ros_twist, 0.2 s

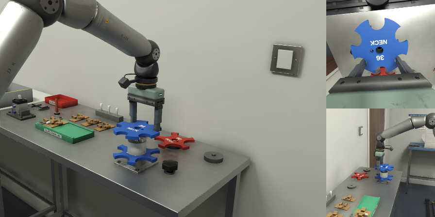R 615 -2 125, 0 0 -100, 0 100 0, 86. Base. Camera -113 -629 465, 76 58 -29, 62 -79 4

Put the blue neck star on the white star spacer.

twist: {linear: {x: -0.002, y: -0.004, z: -0.008}, angular: {x: 0.01, y: -0.01, z: -0.01}}
gripper: {position: 0.077}
cmd_vel: {linear: {x: 0.000, y: 0.000}, angular: {z: 0.00}}
